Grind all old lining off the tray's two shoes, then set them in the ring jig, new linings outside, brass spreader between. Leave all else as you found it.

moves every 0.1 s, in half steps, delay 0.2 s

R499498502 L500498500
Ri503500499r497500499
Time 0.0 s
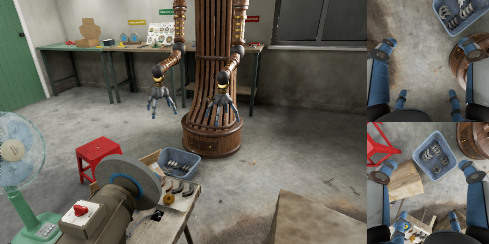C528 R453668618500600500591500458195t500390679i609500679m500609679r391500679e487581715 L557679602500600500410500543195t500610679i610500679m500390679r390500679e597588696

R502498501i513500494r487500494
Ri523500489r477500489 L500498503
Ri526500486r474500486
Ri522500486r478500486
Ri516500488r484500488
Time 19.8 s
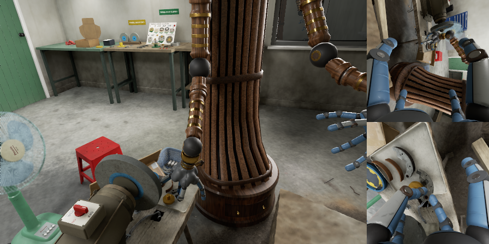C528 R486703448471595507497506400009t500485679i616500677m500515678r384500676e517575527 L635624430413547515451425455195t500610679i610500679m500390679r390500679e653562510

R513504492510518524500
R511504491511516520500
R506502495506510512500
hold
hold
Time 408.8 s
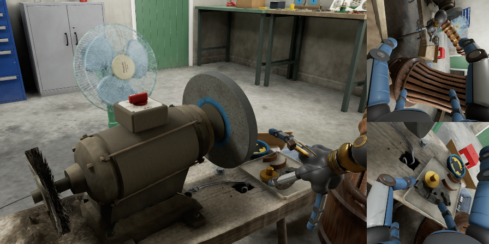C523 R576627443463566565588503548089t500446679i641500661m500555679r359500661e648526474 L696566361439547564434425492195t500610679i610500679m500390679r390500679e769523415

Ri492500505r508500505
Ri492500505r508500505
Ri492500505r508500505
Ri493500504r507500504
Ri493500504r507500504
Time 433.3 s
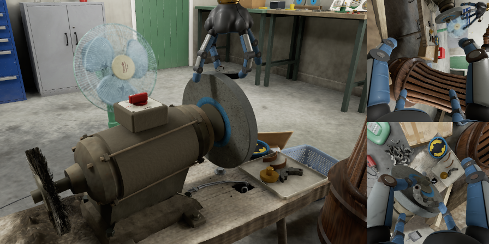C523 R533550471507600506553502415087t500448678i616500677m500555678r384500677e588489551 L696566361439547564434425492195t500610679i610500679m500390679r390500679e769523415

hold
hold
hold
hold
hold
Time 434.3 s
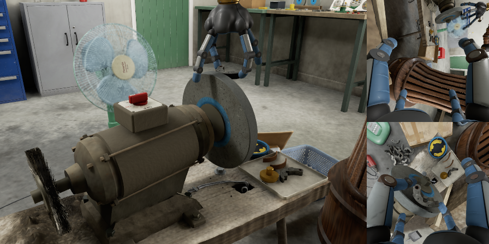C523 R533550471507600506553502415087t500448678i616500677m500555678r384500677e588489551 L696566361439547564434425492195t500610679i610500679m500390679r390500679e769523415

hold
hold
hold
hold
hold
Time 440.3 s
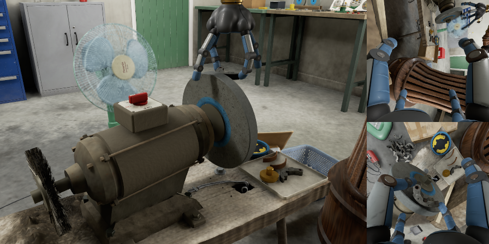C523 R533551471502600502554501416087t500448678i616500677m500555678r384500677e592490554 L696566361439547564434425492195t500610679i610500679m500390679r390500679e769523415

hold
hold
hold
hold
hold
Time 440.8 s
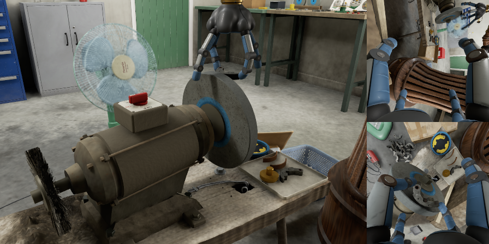C523 R533551471502600502554501416087t500448678i616500677m500555678r384500677e592490554 L696566361439547564434425492195t500610679i610500679m500390679r390500679e769523415

hold
hold
hold
hold
hold
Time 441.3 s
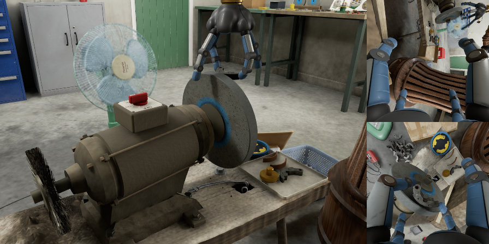C523 R533551471502600502554501416087t500448678i616500677m500555678r384500677e592490554 L696566361439547564434425492195t500610679i610500679m500390679r390500679e769523415

hold
hold
hold
hold
hold
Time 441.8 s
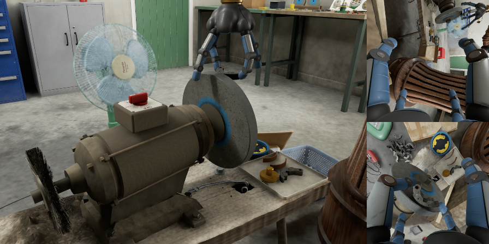C523 R533551471502600502554501416087t500448678i616500677m500555678r384500677e592490554 L696566361439547564434425492195t500610679i610500679m500390679r390500679e769523415

hold
hold
hold
hold
hold
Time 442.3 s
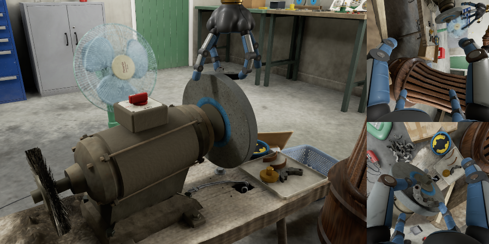C523 R533551471502600502554501416087t500448678i616500677m500555678r384500677e592490554 L696566361439547564434425492195t500610679i610500679m500390679r390500679e769523415

hold
hold
Rm498458483
hold
hold
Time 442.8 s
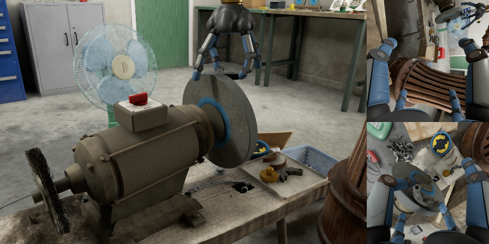C523 R533551471502600502554501416087t500448678i616500677m500555678r384500677e592490554 L696566361439547564434425492195t500610679i610500679m500390679r390500679e769523415

hold
Rm502458483
hold
hold
hold
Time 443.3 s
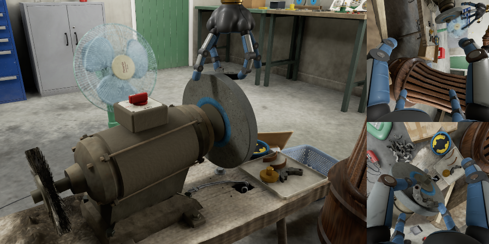C523 R533551471502600502554501416087t500448678i616500677m499555678r384500677e592490554 L696566361439547564434425492195t500610679i610500679m500390679r390500679e769523415

hold
hold
hold
R500496500
hold
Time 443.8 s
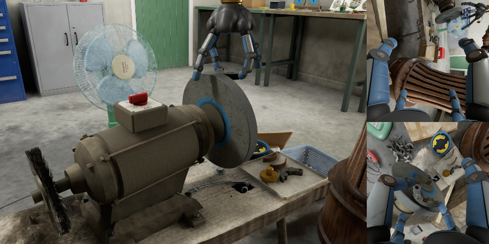C523 R533551471502600502554501416087t500448678i616500677m500555678r384500677e592490554 L696566361439547564434425492195t500610679i610500679m500390679r390500679e769523415

R500498500
hold
hold
hold
hold
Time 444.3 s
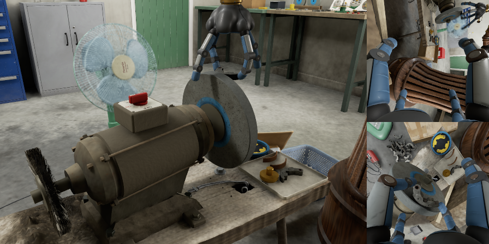C523 R532551470502600502554501416087t500448678i616500677m500555678r384500677e592490553 L696566361439547564434425492195t500610679i610500679m500390679r390500679e769523415

hold
hold
hold
hold
hold
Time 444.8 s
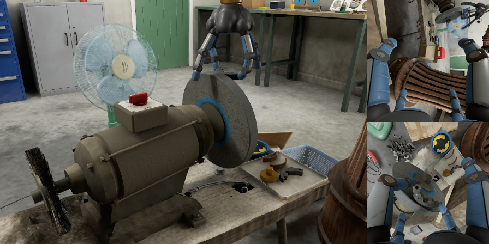C523 R532551470502600502554501416087t500448678i616500677m500555678r384500677e592490553 L696566361439547564434425492195t500610679i610500679m500390679r390500679e769523415

hold
hold
hold
hold
hold
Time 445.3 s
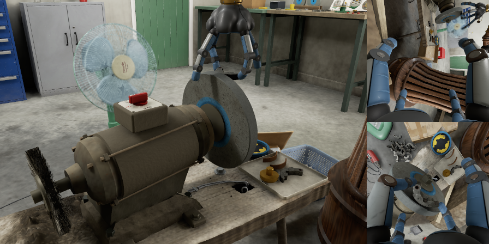C523 R532551470502600502554501416087t500448678i616500677m500555678r384500677e592490553 L696566361439547564434425492195t500610679i610500679m500390679r390500679e769523415

hold
hold
R500496500
R500496498
R500496498
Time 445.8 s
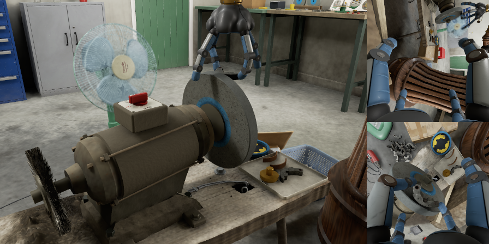C523 R532551470502600502554501416087t500448678i616500677m500555678r384500677e592490553 L696566361439547564434425492195t500610679i610500679m500390679r390500679e769523415

R500498498
R498498498
hold
R500496498
hold
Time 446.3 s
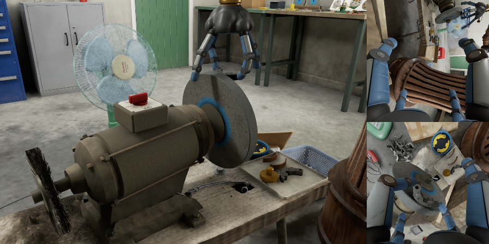C523 R531551470502600502554501416087t500448678i616500677m501554678r384500677e591490553 L696566361439547564434425492195t500610679i610500679m500390679r390500679e769523415

hold
hold
hold
hold
Rm497459483
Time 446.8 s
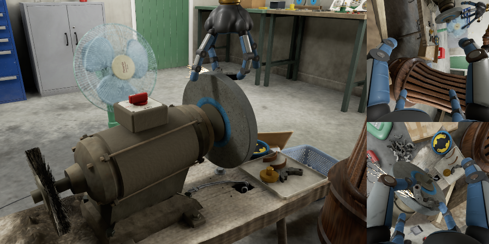C523 R531551470502600502554501416087t500448679i616500677m501554678r384500677e591490553 L696566361439547564434425492195t500610679i610500679m500390679r390500679e769523415

hold
hold
hold
hold
hold
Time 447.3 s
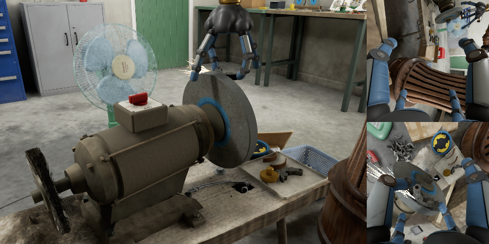C523 R531551470502600502554501416087t500448679i616500677m500554678r384500677e591490553 L696566361439547564434425492195t500610679i610500679m500390679r390500679e769523415

hold
hold
hold
hold
hold
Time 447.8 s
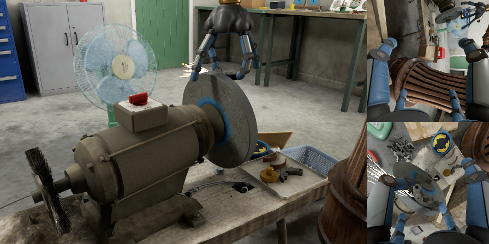C523 R531551470502600502554501416087t500448679i616500677m500554678r384500677e591490553 L696566361439547564434425492195t500610679i610500679m500390679r390500679e769523415

hold
hold
hold
hold
hold
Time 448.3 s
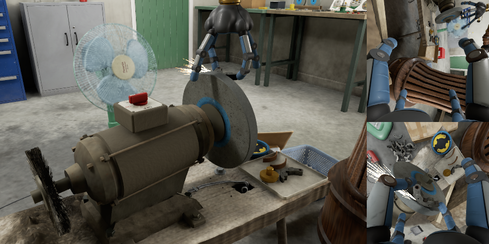C523 R531551470502600502554501416087t500448679i616500677m500554678r384500677e591490552 L696566361439547564434425492195t500610679i610500679m500390679r390500679e769523415

hold
hold
hold
hold
hold
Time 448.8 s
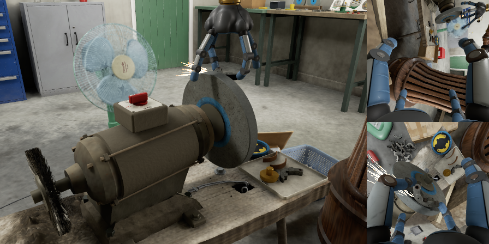C523 R531551470502600502554501416087t500448679i616500677m500554678r384500677e591490552 L696566361439547564434425492195t500610679i610500679m500390679r390500679e769523415

hold
hold
hold
hold
hold
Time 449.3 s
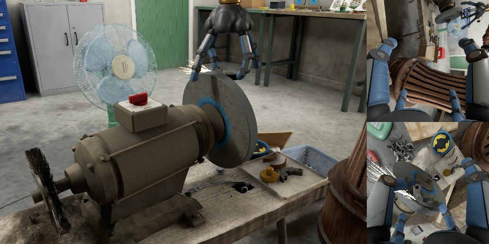C523 R531551470502600502554501416087t500448679i616500677m500554678r384500677e591490552 L696566361439547564434425492195t500610679i610500679m500390679r390500679e769523415

hold
hold
hold
hold
hold
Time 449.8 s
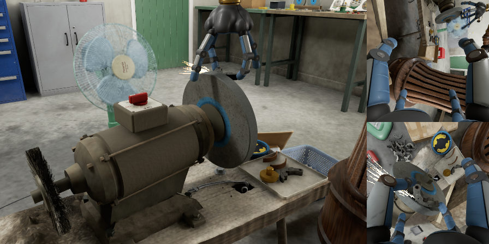C523 R531551470502600502554501416087t500448679i616500677m500554678r384500677e591490552 L696566361439547564434425492195t500610679i610500679m500390679r390500679e769523415

hold
hold
hold
hold
hold
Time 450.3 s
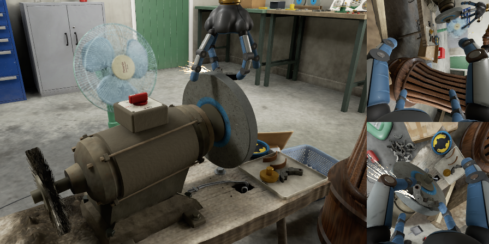C523 R531551470502600502554501416087t500448679i616500677m500554678r384500677e591490552 L696566361439547564434425492195t500610679i610500679m500390679r390500679e769523415

hold
hold
hold
hold
hold
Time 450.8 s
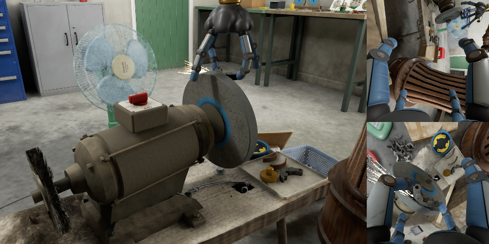C523 R531551470502600502554501416087t500448679i616500677m500554678r384500677e591490552 L696566361439547564434425492195t500610679i610500679m500390679r390500679e769523415

hold
hold
hold
hold
hold
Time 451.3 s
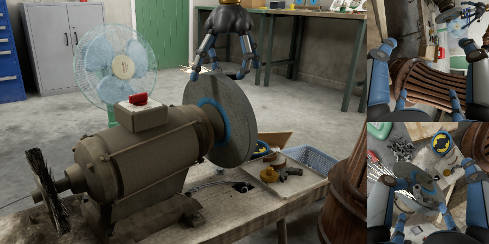C523 R531551470502600502554501416087t500448679i616500677m500554678r384500677e591490552 L696566361439547564434425492195t500610679i610500679m500390679r390500679e769523415

hold
hold
hold
hold
hold
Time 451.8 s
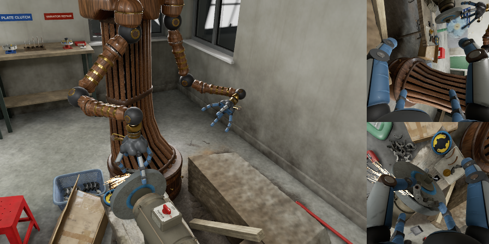C529 R446713522498600502587501550087t500448679i616500677m500554678r384500677e365652585 L561728682434547442505425434195t500610679i610500679m500390679r390500679e510686757

hold
hold
hold
hold
hold
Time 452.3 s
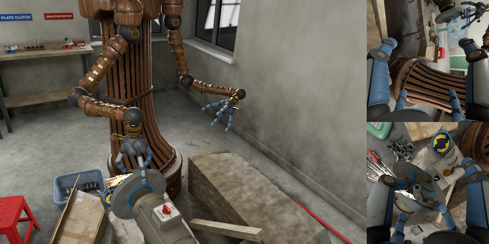C529 R446713522498600502587501550087t500448679i616500677m500554678r384500677e365652585 L561728682434547442505425434195t500610679i610500679m500390679r390500679e510686757

hold
hold
hold
hold
hold
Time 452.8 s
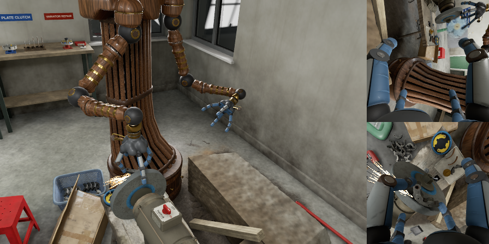C529 R446713522498600502587501550087t500448679i616500677m500554678r384500677e365652585 L561728682434547442505425434195t500610679i610500679m500390679r390500679e510686757

hold
hold
hold
hold
hold
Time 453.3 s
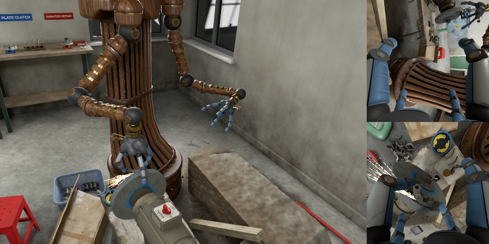C529 R446713522498600502587501550087t500448679i616500677m500554678r384500677e365652585 L561728682434547442505425434195t500610679i610500679m500390679r390500679e510686757

hold
hold
hold
hold
hold
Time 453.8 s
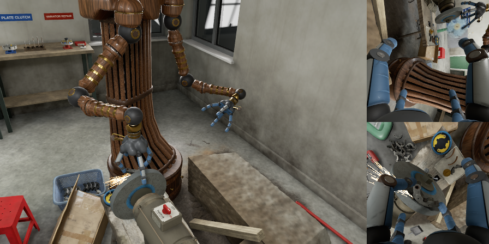C529 R446713522498600502587501550087t500448679i616500677m500554678r384500677e365652585 L561728682434547442505425434195t500610679i610500679m500390679r390500679e510686757

hold
hold
hold
hold
hold
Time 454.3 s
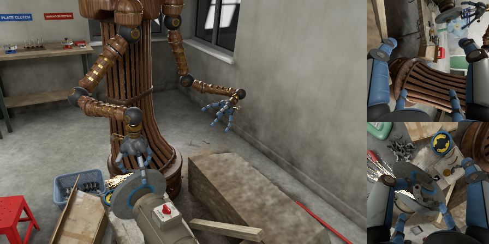C529 R446713522498600502587501550087t500448679i616500677m500554678r384500677e365652585 L561728682434547442505425434195t500610679i610500679m500390679r390500679e510686757

hold
hold
hold
hold
hold
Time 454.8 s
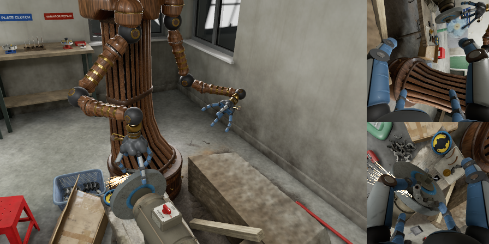C529 R446713522498600502587501550087t500448679i616500677m500554678r384500677e365652585 L561728682434547442505425434195t500610679i610500679m500390679r390500679e510686757

hold
hold
hold
hold
hold
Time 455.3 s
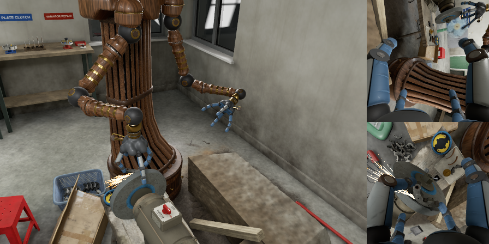C529 R446713522498600502587501550087t500448679i616500677m500554678r384500677e365652585 L561728682434547442505425434195t500610679i610500679m500390679r390500679e510686757

hold
hold
hold
hold
hold
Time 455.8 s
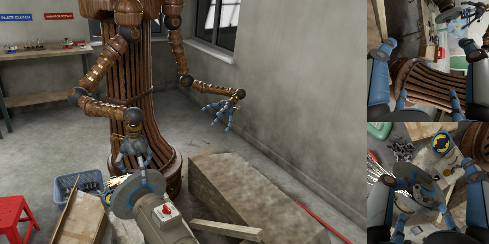C529 R446713522498600502587501550087t500448679i616500677m500554678r384500677e365652585 L561728682434547442505425434195t500610679i610500679m500390679r390500679e510686757

hold
hold
hold
hold
hold
